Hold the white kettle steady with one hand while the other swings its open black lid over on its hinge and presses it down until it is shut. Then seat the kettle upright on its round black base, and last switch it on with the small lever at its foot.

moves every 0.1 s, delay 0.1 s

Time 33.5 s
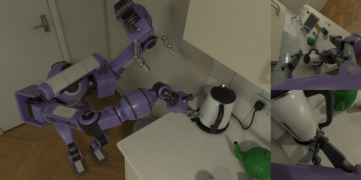C544 R579705413575566495464535414000e455682385 L524620414555556439419553476100e517648502

hold
hold
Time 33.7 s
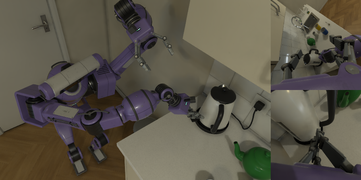C544 R580707414574567498464537415000e457684387 L524620414555556439419553476100e517648502

hold
hold
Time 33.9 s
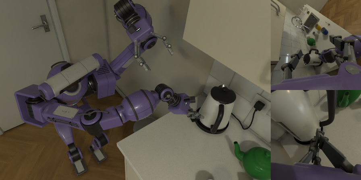C544 R580707414574567498464537415000e457684387 L524620414555556439419553476100e517648502

hold
hold
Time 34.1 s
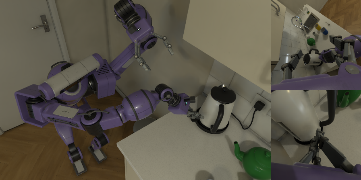C544 R580707414574567498464537415000e457684387 L524620414555556439419553476100e517648502

hold
hold
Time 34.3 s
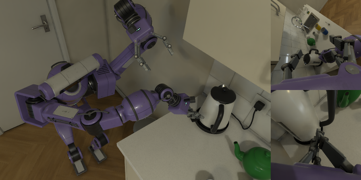C544 R580707414574567497464537415000e457684387 L524620414555556439419553476100e517648502

hold
hold
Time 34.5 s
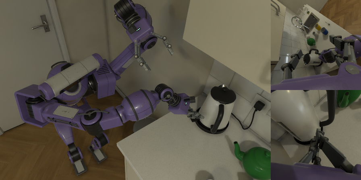C544 R580707414574567497464537415000e457684387 L524620414555556439419553476100e517648502

hold
hold
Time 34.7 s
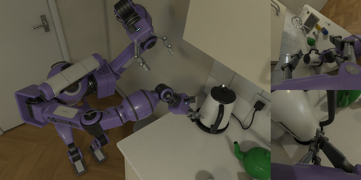C544 R580707414574567497464537415000e457684387 L524620414555556439419553476100e517648502

hold
hold
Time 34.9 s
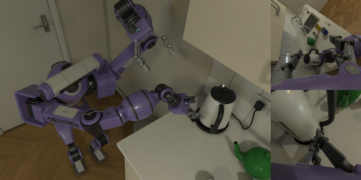C544 R580707414574567497464537415000e457684387 L524620414555556439419553476100e517648502

hold
hold
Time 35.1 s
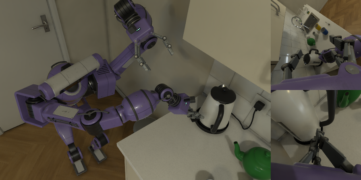C544 R580707414574567497464537415000e457684387 L524620414555556439419553476100e517648502

hold
hold
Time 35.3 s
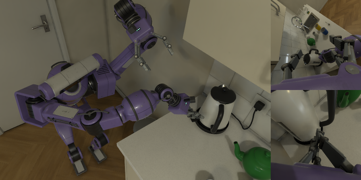C544 R580707414574567497464537415000e457684387 L524620414555556439419553476100e517648502

hold
hold
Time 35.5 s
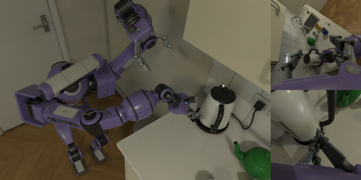C544 R580707414574567497464537415000e457684387 L524620414555556439419553476100e517648502

hold
hold
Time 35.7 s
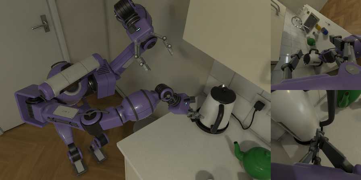C544 R580707414574567497464537415000e457684387 L524620414555556439419553476100e517648502

hold
hold
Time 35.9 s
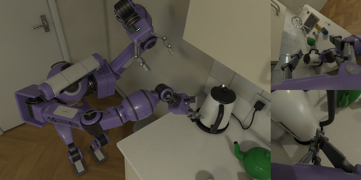C544 R580707414574567497464537415000e457684387 L524620414555556439419553476100e517648502

R502507500500502500500
R503513501500504500500
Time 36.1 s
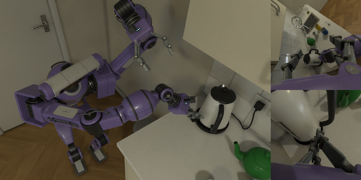C544 R580708414574567497463537415000e457684387 L524620414555556439419553476100e517648502

R503515501
R501512500
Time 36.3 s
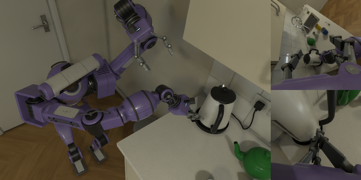C544 R581711414574567495461537416000e458686388 L524620414555556439419553476100e517648502

hold
hold
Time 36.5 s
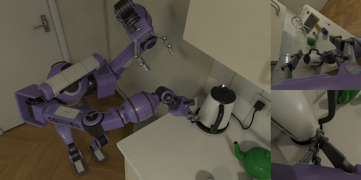C544 R581713414574567495461537416000e458687388 L524620414555556439419553476100e517648502

R500500500
hold
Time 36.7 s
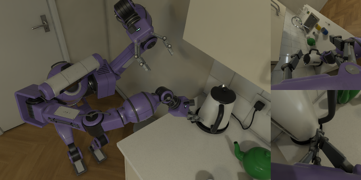C544 R581713414574567495461537416000e458687388 L524620414555556439419553476100e517648502

R499499499
R497489499
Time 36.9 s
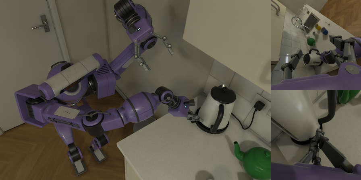C544 R581713414574567495461537416000e458687388 L524620414555556439419553476100e517648502

R493477498500500500517
R482470495e488480487
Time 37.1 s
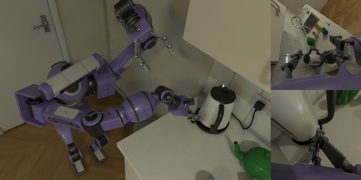C544 R580708413574567495461537416000e457684387 L524620414555556439419553476100e517648502

R471469492500500500540
R467475489500500500540
